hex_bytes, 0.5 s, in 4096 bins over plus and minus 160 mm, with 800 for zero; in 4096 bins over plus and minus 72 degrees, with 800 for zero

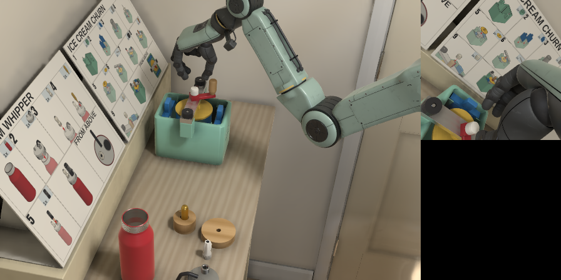R -8 806 1351, 6 98 18, -97 1 26, 32, tips 19 30 148, 31 82 150, 8 82 149, -13 48 80. Camera 1068, 2 60 80, 100 -4 0

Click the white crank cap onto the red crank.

C2B6C45677938CF974B73800800800800800800800800800800800800
